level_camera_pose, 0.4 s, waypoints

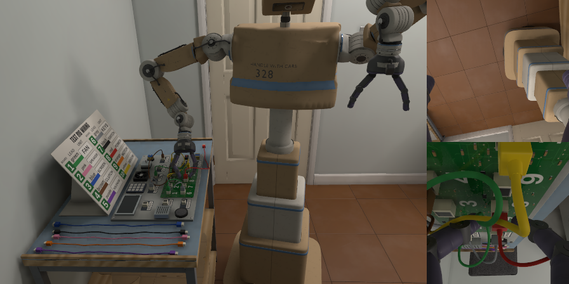R -151 729 1169, 1 76 -65, 100 -4 -3, 29, tips 0 -24 146, 0 21 147. L 467 356 912, 0 100 0, -96 0 27, 126, tips 0 75 146, 0 -74 147. Base. Camera 772, -2 45 89, 100 5 0
R462682542501576435600496497029t500500500i500500500 L617589478500600500404500527126t500500500i500500500 B500500500

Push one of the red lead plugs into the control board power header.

R460675548501577436600496497027t500502500
